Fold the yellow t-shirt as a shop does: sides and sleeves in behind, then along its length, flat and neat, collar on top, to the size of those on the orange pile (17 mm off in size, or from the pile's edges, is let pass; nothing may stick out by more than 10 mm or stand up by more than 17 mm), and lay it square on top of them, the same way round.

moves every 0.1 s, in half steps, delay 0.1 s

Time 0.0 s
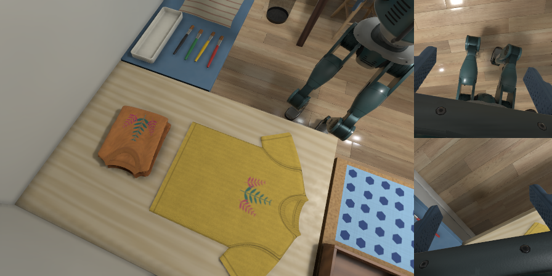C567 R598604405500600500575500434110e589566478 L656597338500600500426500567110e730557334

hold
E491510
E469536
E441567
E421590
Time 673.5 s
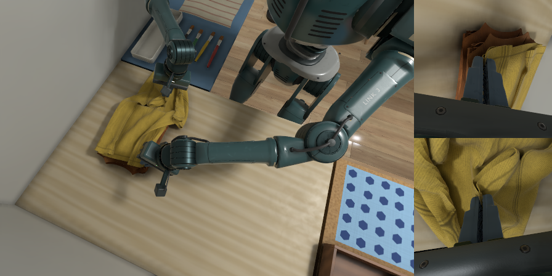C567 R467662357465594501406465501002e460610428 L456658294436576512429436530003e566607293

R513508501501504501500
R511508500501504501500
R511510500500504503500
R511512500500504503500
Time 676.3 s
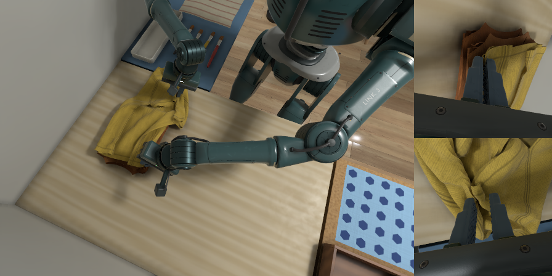C567 R475660357468595504406467511017e460610422 L456658294436576512429436530003e566607293

R500478483497512492507e494486486
R500468472497518489500e489474474
R502464465496524484505e489470469
R502466462494526483500e492472469
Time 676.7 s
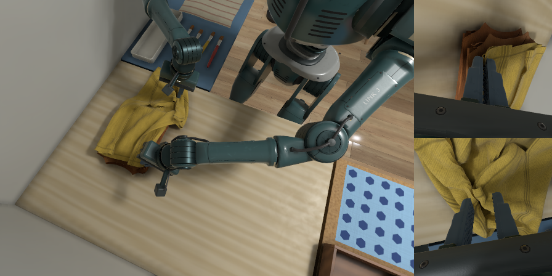C567 R475656354473596505406472519024e459608419 L456658294436576512429436530003e566607293

R503470460494526483505e493470467
R504480459494526483500e497482469
R504486456493526484505
R506490455492526486500
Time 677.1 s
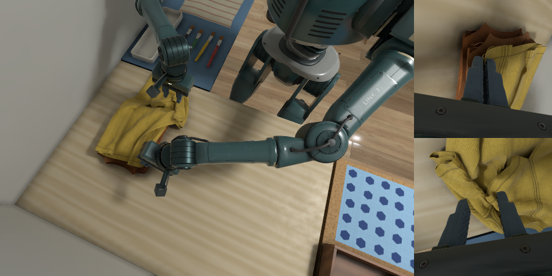C567 R476650345486599505409485538035e457602413 L456658294436576512429436530003e566607293

R506490455490526484504
R506494460492522486500
R503496466493518490500
R504498473494514491500
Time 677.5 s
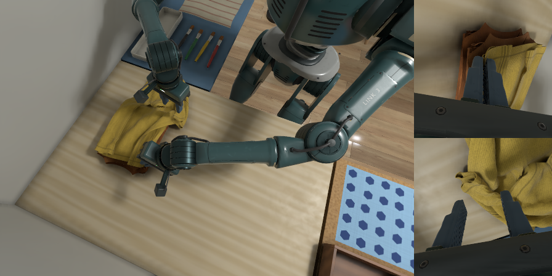C567 R477648336498600501416498554044e458603408 L456658294436576512429436530003e566607293

R503498480496510493500
hold
R499500499500502500500
hold
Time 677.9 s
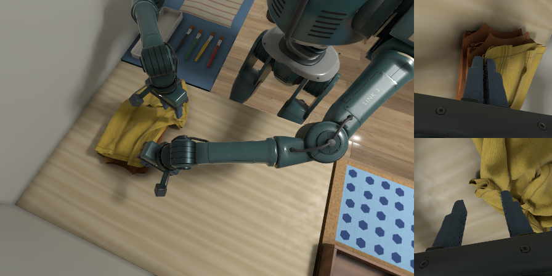C567 R478647332503600498421504561044e459604405 L456658294436576512429436530003e566607293

R500500500
L500500500500500500510
L500500500500500500507
L500500500501500501506
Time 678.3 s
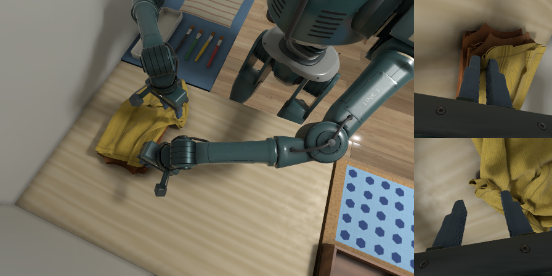C567 R478647332503600498421503561044e459604405 L456658294436576512429436530012e566607293

L503500500
L504500499500500500503
L506498497501502501500
L510498496503502503500
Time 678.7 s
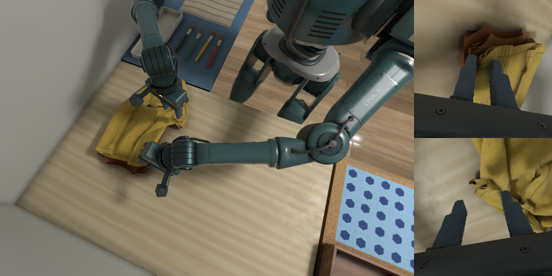C567 R478647332502600498421503561044e459604405 L457658294436576512430435529017e566608292

L518496493506502503500
L523492492506502503500
L528488489504502501500
L535482487504500499507
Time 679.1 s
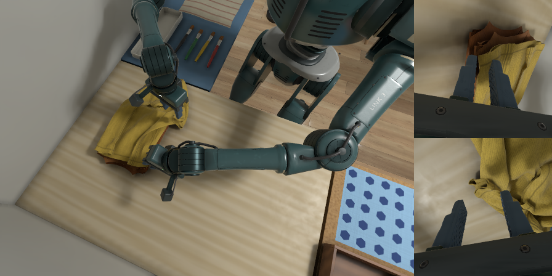C567 R478647332502600498421503561044e459604405 L461656292434574516432433528017e571609289

L550470485504500499500
L562460486504502499510
L575458488503504497500
L581458493501504496500
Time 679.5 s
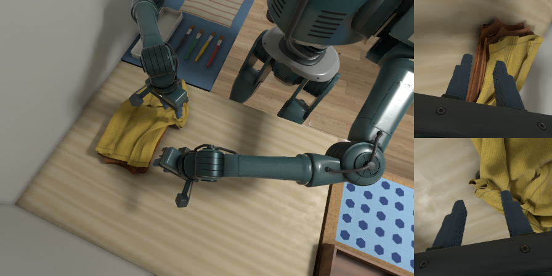C567 R478647332503600498421503561044e459604405 L472650289435574518431433527028e581607281

L586462499503504494500
L590466506504504496500
L590472515504504496500
L589476522504504496503
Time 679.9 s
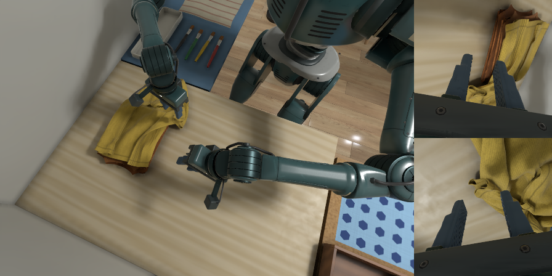C567 R478647332503600498421503561044e459604405 L491642289438575521430434528028e598604273

L579480526
L571484529503502497500
L556490526503502497500
L542496523
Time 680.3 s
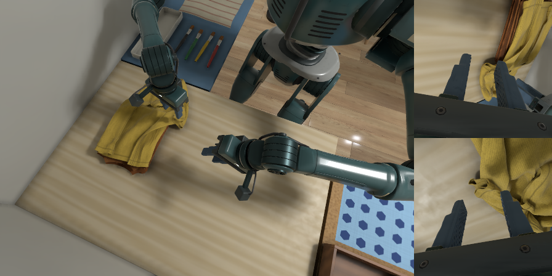C567 R478647332503600498421503561044e459604405 L507638295439576523429435528031e613602271

L528500517
L517500511
L506500506
hold
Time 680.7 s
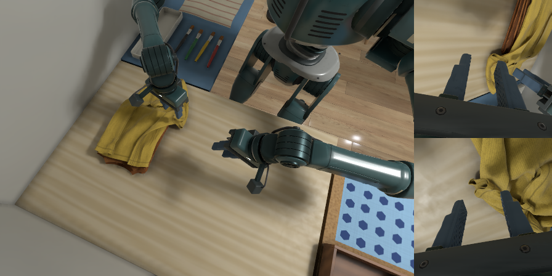C567 R478647332502600498421503561044e459604405 L513637298440576523429436528031e619601270

hold
R506506500501500501503 L500500500
R511510500501500504500
R517518500504500507500
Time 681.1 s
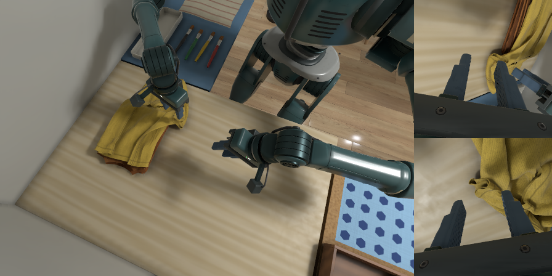C567 R478648332502600498421502561047e459604405 L513637298440577524429436528031e619601270

R520522500507500510500
R521524502508500509500
R518524502508500509503
R516526501507500510500
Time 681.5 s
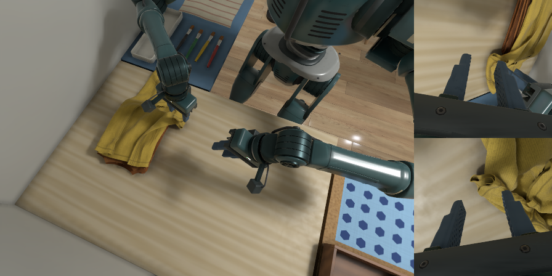C567 R482653332496600503421494561050e461606402 L513637298440577524429436528031e619601270

R514528500506500509500
R513530501504500507500
R510530501506500506500
R508526500506500506500
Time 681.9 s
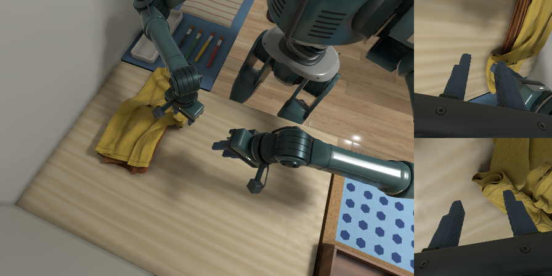C567 R485659332489599508422487561050e463608398 L513637298440577524429436528031e619601270

R507522499
R506516500501500504500
R503512500
hold
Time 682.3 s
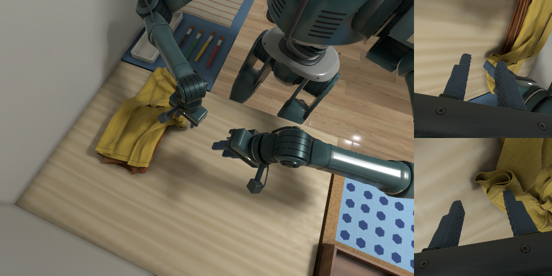C567 R487663332486598510422483560050e464610396 L513637298440577524429436528031e619601270

hold
hold
R500502500
R500508500
R500512500
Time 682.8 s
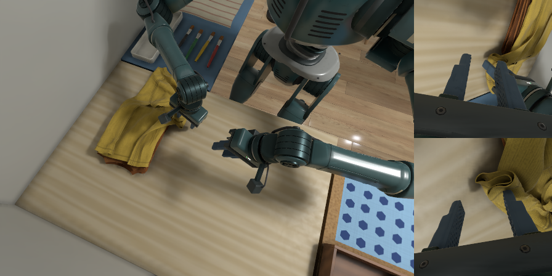C567 R487664332486598510422483560050e464610396 L513637298440576524429436528031e619601270

R500512500
R501510501
R501510501501500499500
R500512500
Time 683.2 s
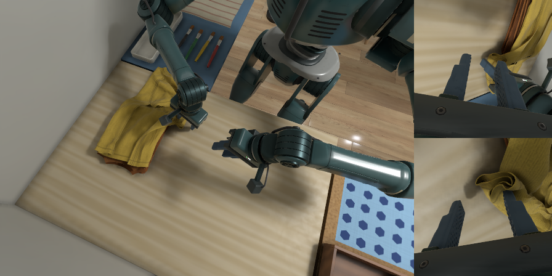C567 R487666332486598510422483560050e465611396 L513637298440577524429436528031e619601270

R500512500
R500512500
R500512500
R500508500
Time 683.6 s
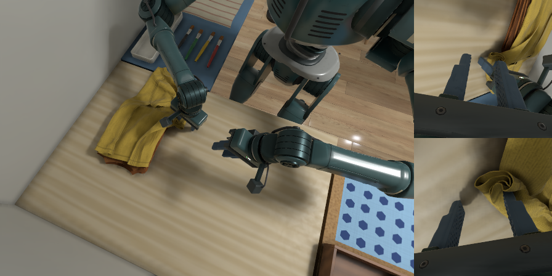C567 R487669332487599511422483560050e465612396 L513637298440577524429436528031e619601270

R500504500
hold
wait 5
R503500500500498500500
R507502499
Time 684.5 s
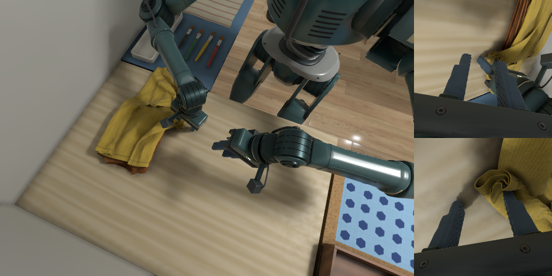C567 R487670332487599511422483560050e466613396 L513637298440577524429436528031e619601270

R508502497
R510502499
R510500499
R511500500
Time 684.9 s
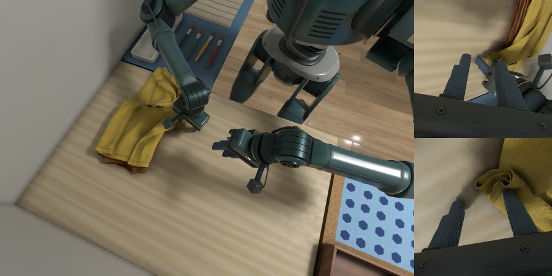C567 R488670332486598511421483559050e466613395 L513637298440577524429436528031e619601270

R511500500
R511500500
R510500499
R510502499
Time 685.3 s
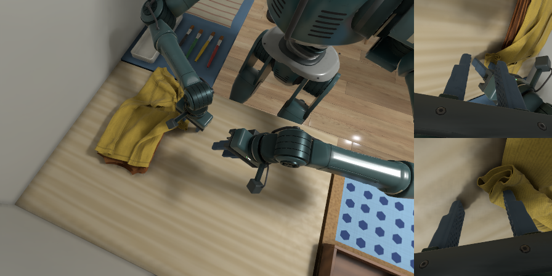C567 R491670332486598511421483559050e467614394 L513637298440577524429436528031e619601270

R511502500
R511500500
R508500500
R507500499
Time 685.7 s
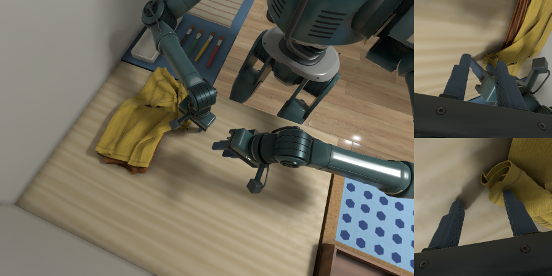C567 R493670332486598511422483560050e467614393 L513637298440577524429436528031e619601270

R506500500
R504500499
hold
hold
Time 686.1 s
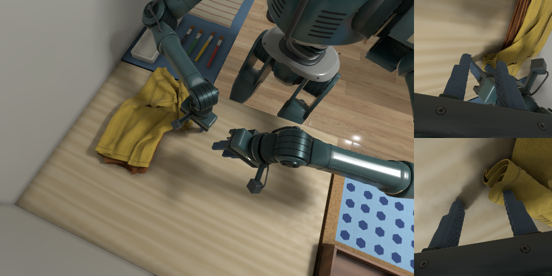C567 R494670331486598511421483559050e468615393 L513637298440577524429436528031e619601270

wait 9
R501500501500500500497
R503500503497502500500
R503500503496502499496
R503502503496502496500
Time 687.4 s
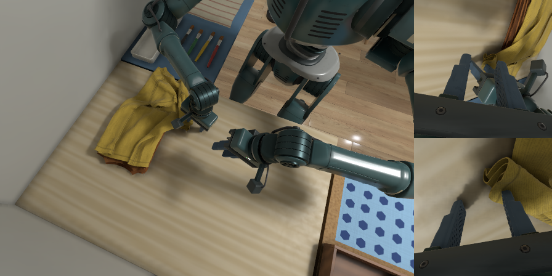C567 R495670332487599510422483560043e468615393 L513637298440576524429436528031e619601270

R504502504497500494496
R506502506497500494500
R504502504497500494496
R504504504494500494500
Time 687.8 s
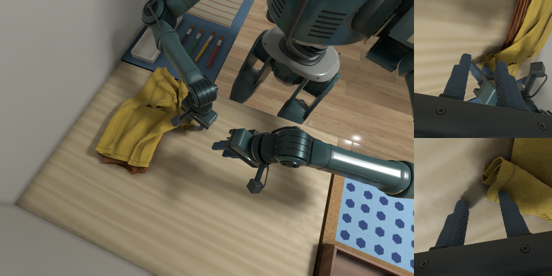C567 R495670333490599508422487561038e467615396 L513637298440576524429436528031e619601270

R506504503494500494497
R504504504496500496500
R504504504499500496500
R503504503499500496500
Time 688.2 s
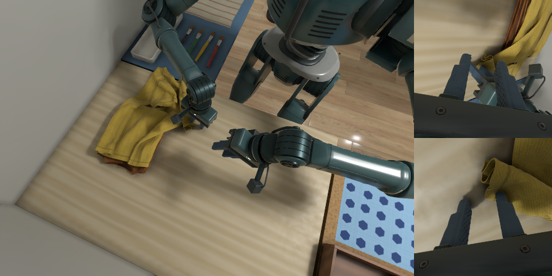C567 R496671333494600504421493561031e466616399 L513637298440576524429436528031e619601270

hold
R501500501
hold
R500500500
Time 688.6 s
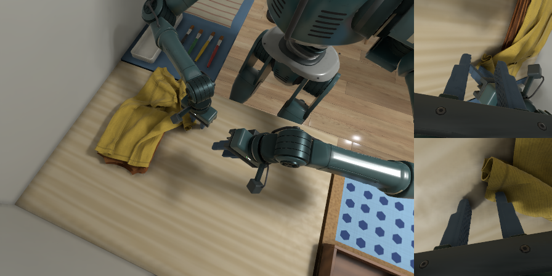C567 R497672334496600503421494561031e466616400 L513637298440577524429436528031e619601270

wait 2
R500502500
R500506500
R500506500
R500506500500500500493
hold
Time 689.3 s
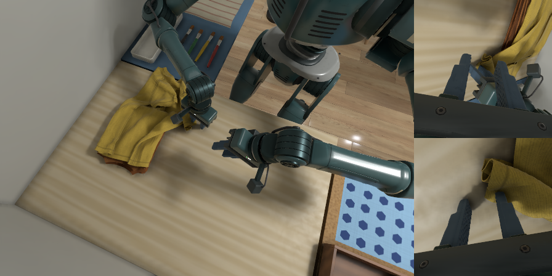C567 R497672334495600503421494561031e466616400 L513637298440576524429436528031e619601270

R499506501500500500500
hold
R497504503500500500494
hold
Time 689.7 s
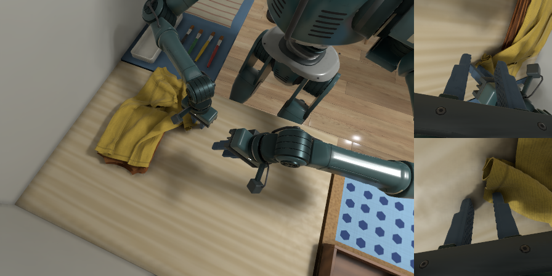C567 R497672333496600503421495561025e466617400 L513637298440576524429436528031e619601270

R500506500500500500494
hold
R501504501501500499495
hold
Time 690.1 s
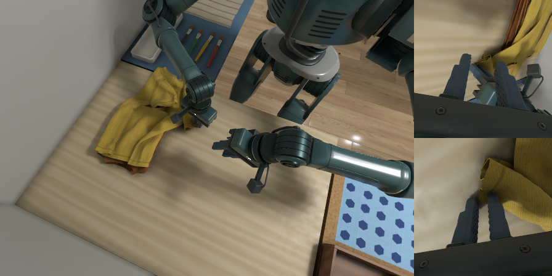C567 R497672334495600503421495561013e466617400 L513637298440576524429436528031e619601270

R500504500500500500495
hold
R501506501
hold
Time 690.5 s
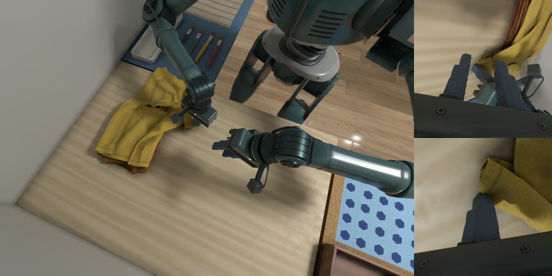C567 R497672334495600503421495561000e466616400 L513637298440576524429436528031e619601270

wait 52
R501498501501500499500
R501492501
R501484501501500499500
R500476503501498499500
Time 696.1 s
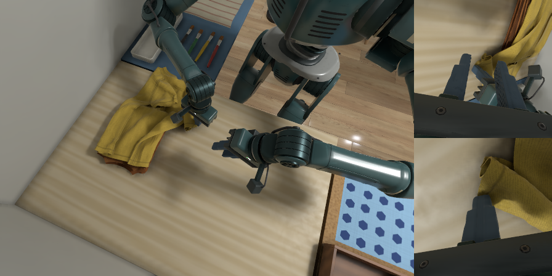C567 R497671334496600503421495561000e466616400 L513637298440577524429436528031e619601270

R501472504
R501472504501500499500
R499474504
R499474504
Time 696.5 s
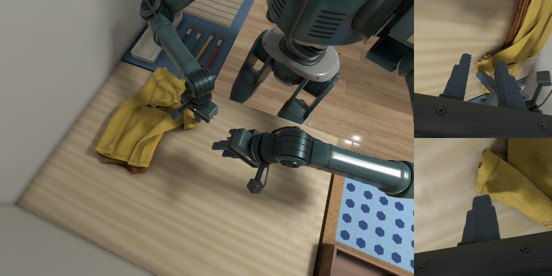C567 R497665335496600504421495561000e465614400 L513637298440576524429436528031e619601270

R499474504
R499474504
R497476506
R496480504
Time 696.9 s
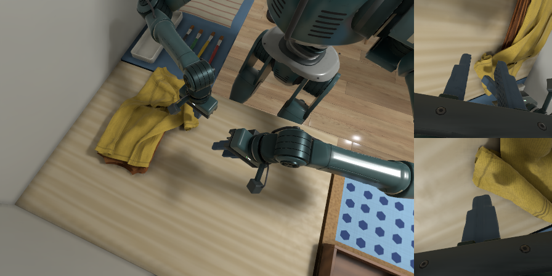C567 R497660336497600504421495561000e464612400 L513637298440576524429436528031e619601270

R497486503
R499492501
R499496501
hold
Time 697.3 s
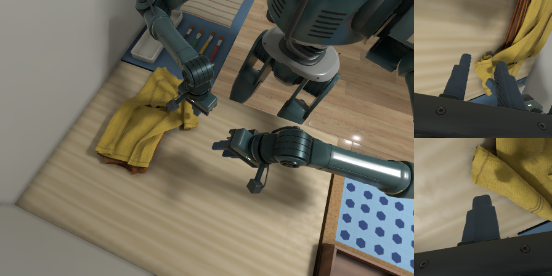C567 R496657336497600504421495561000e463611400 L513637298440577524429436528031e619601270

hold
hold
R501504499500500500508
R501508496499500499518
R499514493
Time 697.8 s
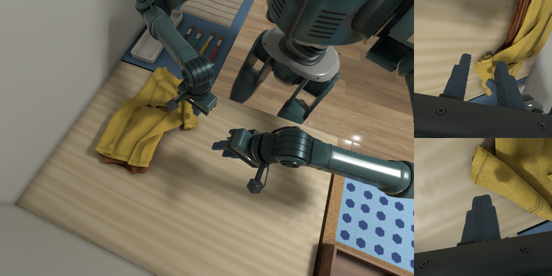C567 R496657336496600504421495561003e463611400 L513637298440577524429436528031e619601270

R497518492499500499519
R500520492496500499500
R500520492496500499507
R499520496
